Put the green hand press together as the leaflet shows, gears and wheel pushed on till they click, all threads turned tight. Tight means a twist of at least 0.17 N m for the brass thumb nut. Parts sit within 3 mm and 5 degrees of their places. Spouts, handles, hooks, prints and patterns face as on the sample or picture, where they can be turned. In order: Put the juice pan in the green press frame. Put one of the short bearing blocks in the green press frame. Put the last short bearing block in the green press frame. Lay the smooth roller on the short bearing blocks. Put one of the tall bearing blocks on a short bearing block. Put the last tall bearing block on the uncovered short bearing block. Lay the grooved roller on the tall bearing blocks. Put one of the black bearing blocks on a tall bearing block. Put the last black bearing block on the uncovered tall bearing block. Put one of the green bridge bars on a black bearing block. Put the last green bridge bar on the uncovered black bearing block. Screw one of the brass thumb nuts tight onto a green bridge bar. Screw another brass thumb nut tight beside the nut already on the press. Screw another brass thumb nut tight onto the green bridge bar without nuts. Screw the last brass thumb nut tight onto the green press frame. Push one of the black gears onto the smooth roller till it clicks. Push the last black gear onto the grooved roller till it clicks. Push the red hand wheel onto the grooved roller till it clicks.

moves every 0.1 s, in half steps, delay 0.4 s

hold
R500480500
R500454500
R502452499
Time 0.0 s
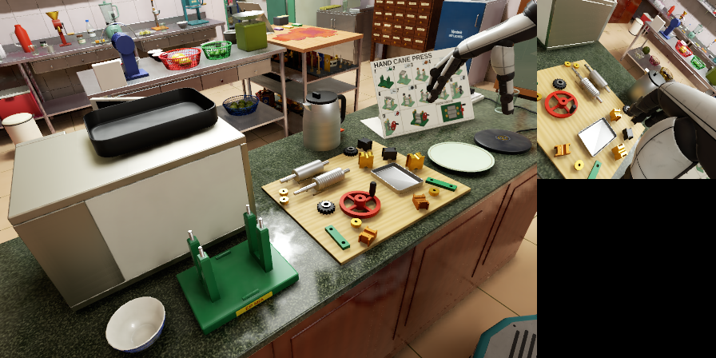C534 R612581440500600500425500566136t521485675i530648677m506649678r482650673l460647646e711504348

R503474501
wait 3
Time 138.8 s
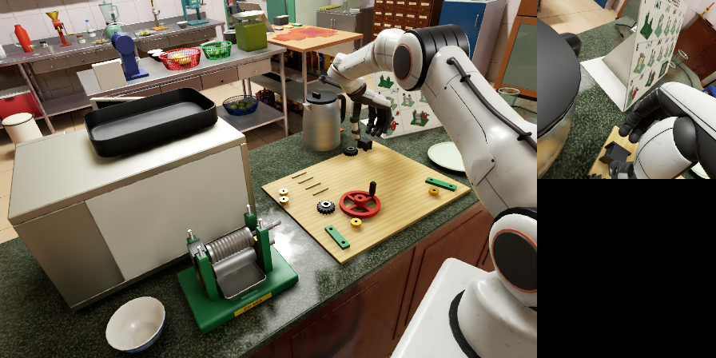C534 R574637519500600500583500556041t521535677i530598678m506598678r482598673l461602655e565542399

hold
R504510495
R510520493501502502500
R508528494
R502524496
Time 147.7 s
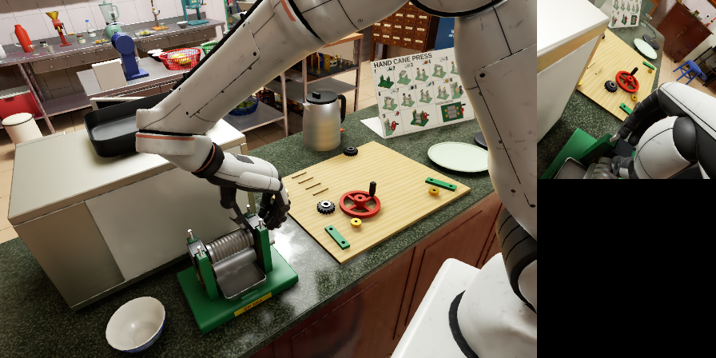C534 R480616387499600500586501551030t521542677i529593678m505594678r482587673l461590655e539500333

hold
hold
R502470499
R502446499
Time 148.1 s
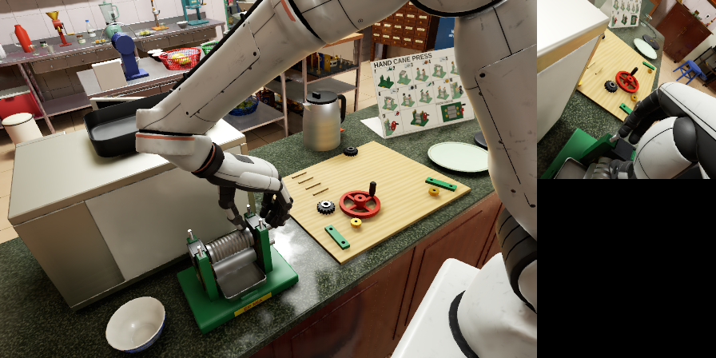C534 R480616387499600500586500551039t522536677i529596678m505597678r482597673l461600655e539501333

R503454501
hold
hold
hold
hold
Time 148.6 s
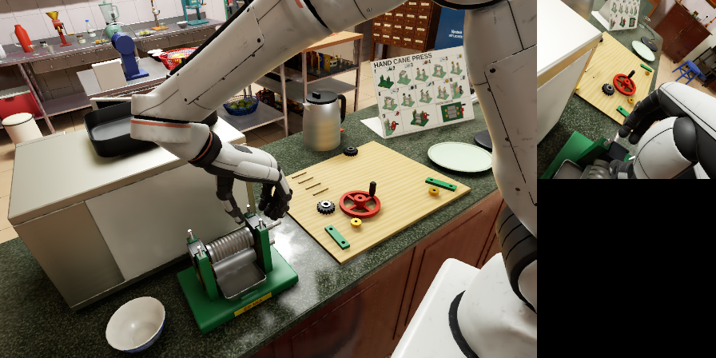C534 R480609386499600500586501551039t522536677i529596678m505597678r482597673l461600655e541499332

Rt500495501i500508502m501495497r500499499
Rt499479503i497525503m501477480r501483490l502493498
Rt500466502i494540500m502467456r503464466l506471484
Rt500458497i493538496m503475442r504463437l509458459
Rt500469495i495525495m502491455r503480442l506468441
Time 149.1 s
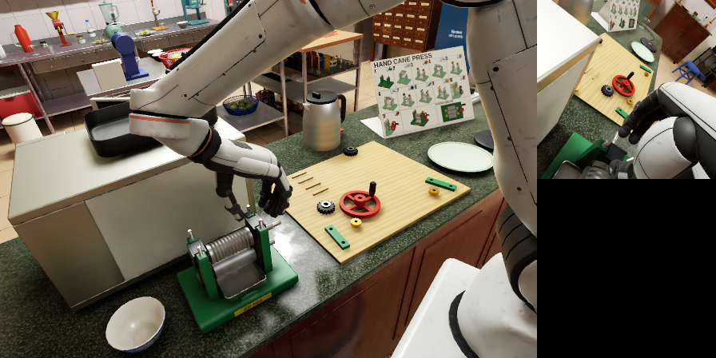C534 R480608387499600500586500551039t522536677i529597678m505596678r482597673l461600655e542499332

Rt500483496m501498480r501498463l503487454
Rm500500492r500501490l500499476
Rm500500496r500500497
Rr500500497l500501496
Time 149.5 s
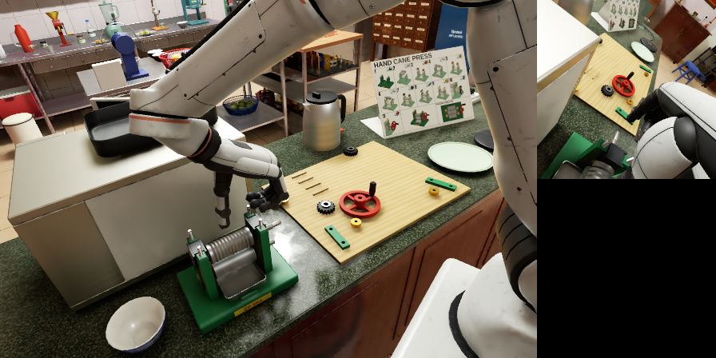C534 R480608386499600500586500551086t521494678i523642678m508561620r486555618l469560623e542499332

Rt500506501i500499500r500501496
R508490502t500512502i500494502
R517478503500502500500t500516501i500489501
R548478514499504498500t500513500i500485501
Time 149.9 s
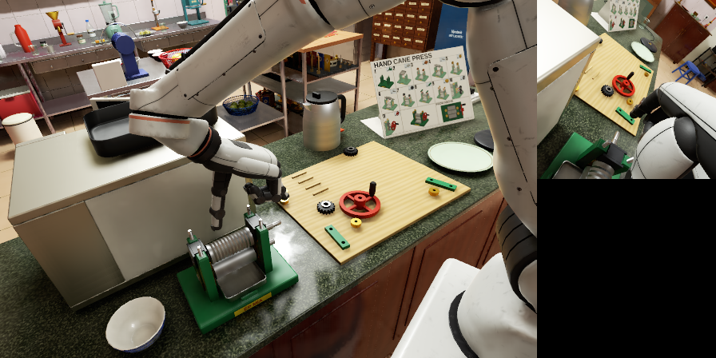C534 R480608387499600500586500551100t521484675i521649676m509562606r486556597l470555587e542499332

R584490528501506497500t500511500i500488500
R610502535502506499500t500512500i500489500
R617510535502508499500t500515500i500488500
R617520535502508496500t500513499i500488500
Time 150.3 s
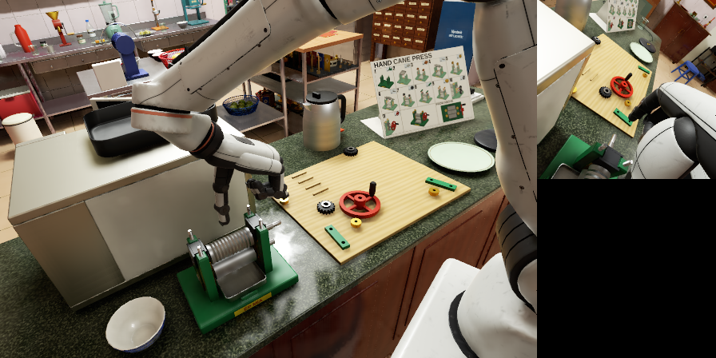C534 R485605388500600500587500550076t521501677i521635678m509562606r486557594l470555585e546497332

R614532534501508494500t500510495i500488498
R605554531502508496500t500508490i500488490
R588576527502506496500t501508484i501488483
R566596519502504496500t500504491i502489482
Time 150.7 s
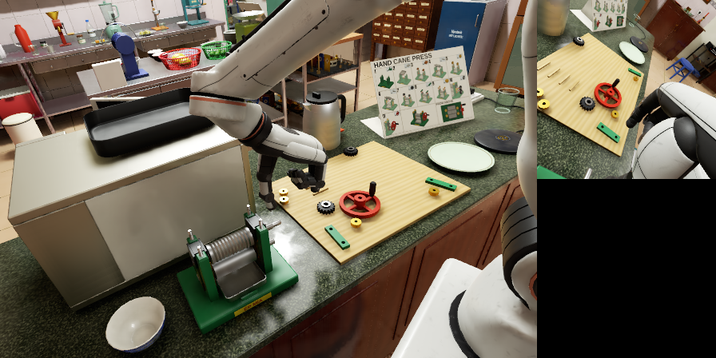C534 R506607394500600500589500546055t521516677i521621678m509562606r486557594l470555585e556493331

R547610512502504496500t501504490i502490489
R526608507t502508493i501497496
R511602502t501505494i500497499
R504576499i500497500
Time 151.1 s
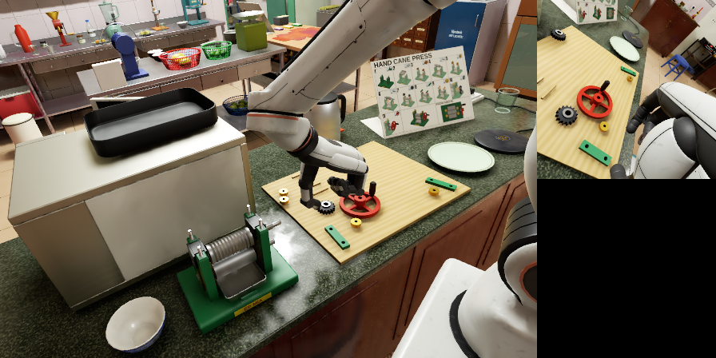C534 R527620401502600500591498542033t522528663i522604663m509562606r486557594l470555585e562492331

R502548499
R502522499t500501500
R500508500t500502500
R500500500t501504500i501497499m500500498r500501499l501500499
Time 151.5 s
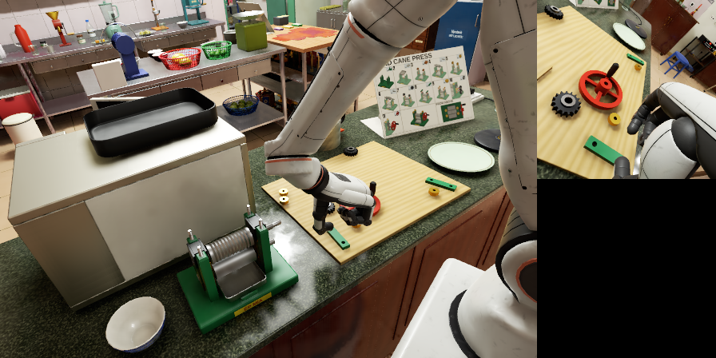C534 R531643402503600501591497541023t523535655i524597656m509561606r486557594l470555585e551497342

Ri500499500m500501500r499500500l501500500
Rt500503499i500497499m500500499r499500499l500500499
R502502499t500501500i499501500m500500501r500500501l500500501
R500506500i500501500l500500501
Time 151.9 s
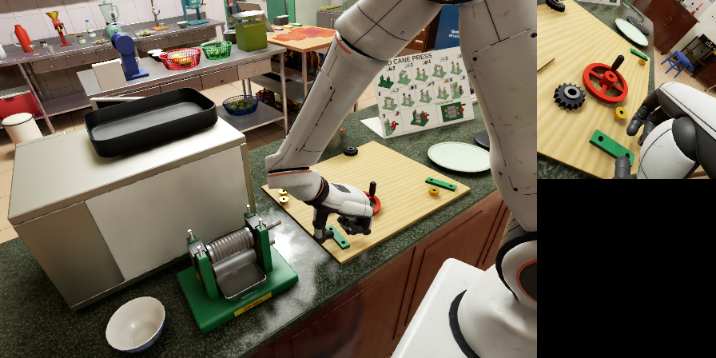C534 R531648402503600501591497541020t523536654i524594656m509561605r486557594l470556585e547500345

R500512500l501500500
R501520502503500501500
R503522501
R502520499
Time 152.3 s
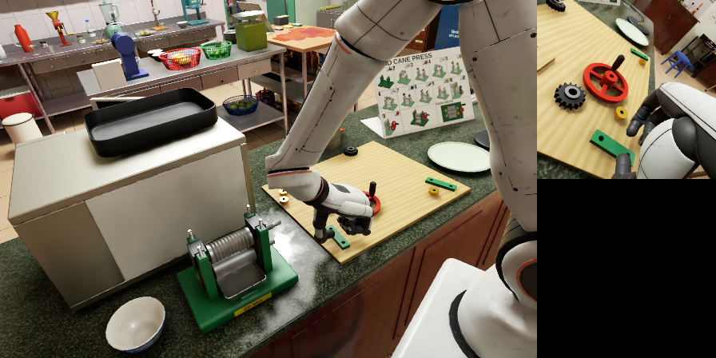C534 R531648402503600501591497541017t524539654i524594656m509561605r486557594l470556585e547500345

R500516500
R500510500
R502504499
hold
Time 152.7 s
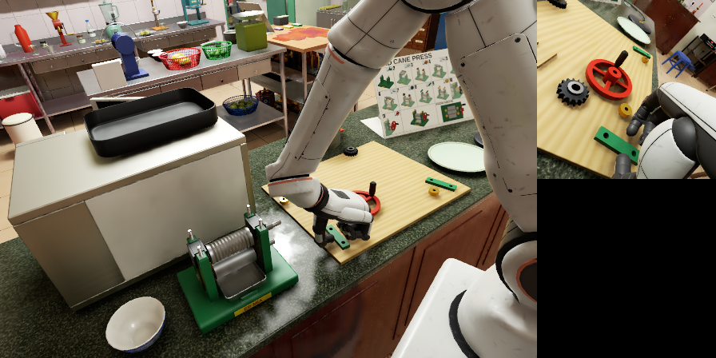C534 R531652402503600502591496541018t524539654i524594656m509562605r486557594l470556585e544502347

hold
Rt501504501i500497501
Ri500496501
R502500499i500495500
R502502499t500503500i500495500
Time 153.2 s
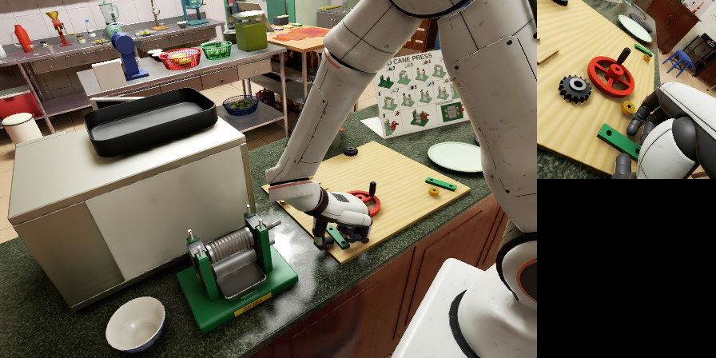C534 R531654402503600503591496541018t524539654i524594656m509562605r486557594l470556585e542503348

Ri501495500
Rt500502500i501495500
Rt500503500i501495500
Rt500503500i500495500
Rt500504500i500495500
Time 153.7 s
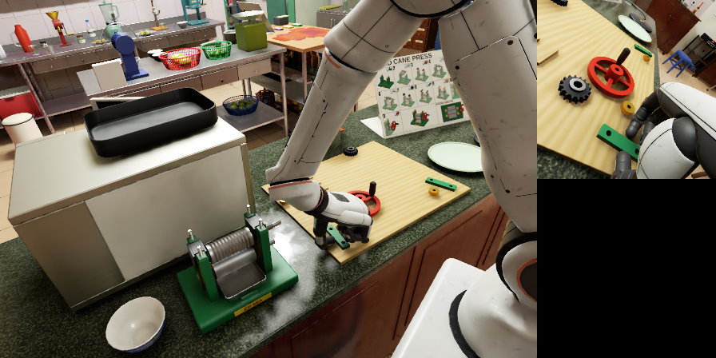C534 R531654402503600503591496541012t524543655i525590657m509561605r486557594l470556585e543503348

Rt500500499i500499499
Rt501503498i501495498m500500498r500500497l500500498
Rt501507497i501492496m500499495r500500496l500500496
Rt501509497i502490496r500500496l501500496
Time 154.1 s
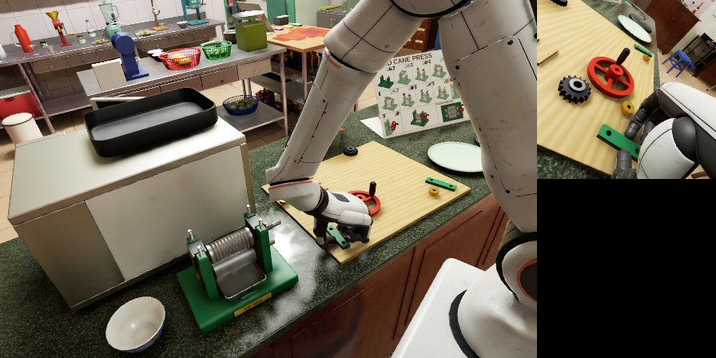C534 R531654402503600503591496541007t524545655i525586657m509561605r486557594l470556585e543503348

Rt501509497m500500495r500500496l501501496
Rt501510496i502491496m500500495r500500496l501501496
Rm500500496r500500496
Rt501510497m500500496r500501496l500501497
Rm500500496r499501496l500501497
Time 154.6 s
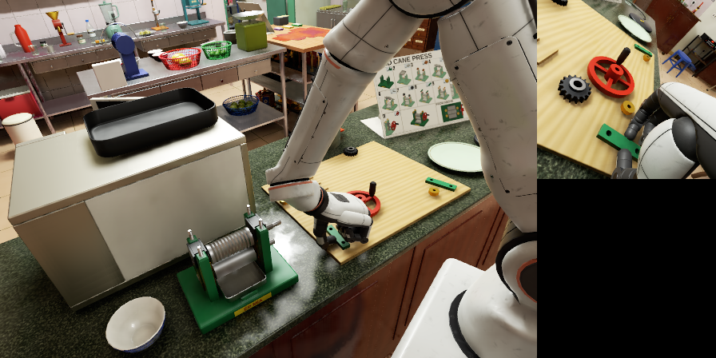C534 R531654402503600503591496541005t525546654i526584656m509561600r486557590l470556581e542503348

Rm500500496r499501496l500501497
Ri501490496m500501497l500501497
Rm500502498r500502498l500501498
hold
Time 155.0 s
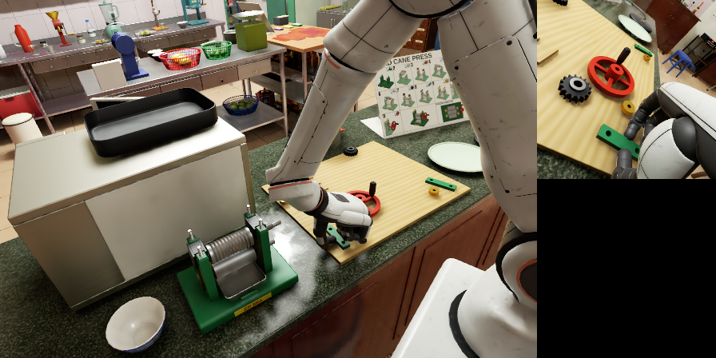C534 R531654402503600502591496541005t525546654i526584656m509561595r487557584l470557576e542503348

Rm500502498r500502499l500501499
hold
Rr499502499
hold
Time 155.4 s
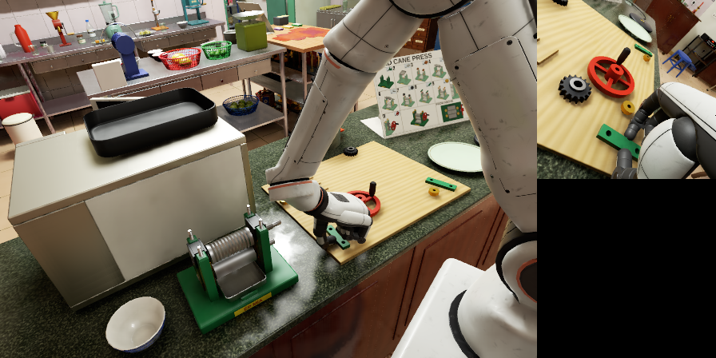C534 R531654402503600502591496541006t524546654i525584656m509562591r486558581l469559573e542503348

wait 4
R502484499
R502460499
R499426498
R493398497500498500500
R474386491
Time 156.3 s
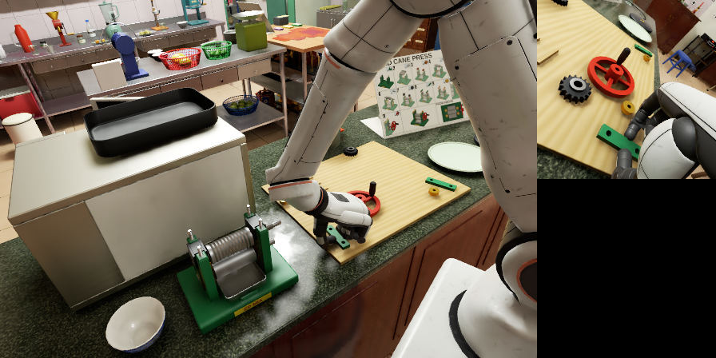C534 R531654402503600502591496541007t524546654i525584656m509564589r485561580l469560572e542503348

R454390482499498498500
R430400475499496498500
R416416468500494500500
R405432463500494500500
